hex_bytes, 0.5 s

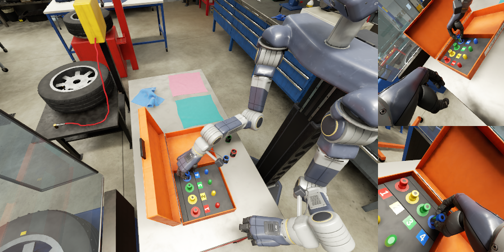R -14 745 327, -3 100 -2, -87 -4 -50, 13, tips 16 31 124, 24 59 125, 6 59 125, -10 43 56, -22 42 51. L 215 673 98, 0 100 0, 98 0 -18, 33, tips 15 -23 125, 23 -71 126, 7 -71 125, -10 -40 66, -22 -39 60. Base. Camera 817, -1 77 63, 100 1 0

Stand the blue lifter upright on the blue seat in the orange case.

7E180581D82A7AC7FDFFF800800800800800800800800800800800800800800800800800800800800800A86800800800800800800800800800800800800800800800800800800
